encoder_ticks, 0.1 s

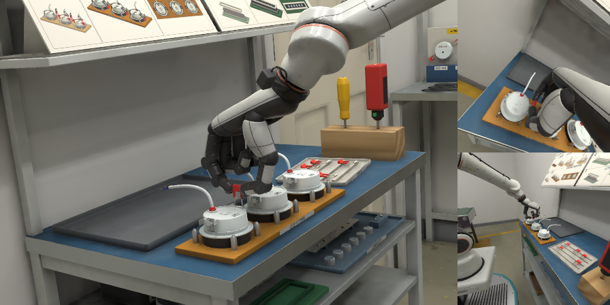R joints -36 -12 125 -39 36 44, 506 279 76, 5 12 -99, 99 10 6, 5, tips 24 46 155, 26 84 157, 9 62 102, -14 57 91, -30 56 82. Torso joints 288. Base. Camera -223 966 372, 72 -66 -22, -69 -72 -9
1634,1916,3466,1599,2459,2552,5,24,46,155,26,84,157,9,62,102,-14,57,91,-30,56,82,288,0,0,2048

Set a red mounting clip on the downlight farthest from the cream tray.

1656,1907,3480,1620,2445,2526,3,24,48,154,26,82,157,9,62,103,-14,57,91,-30,56,82,288,0,0,2048
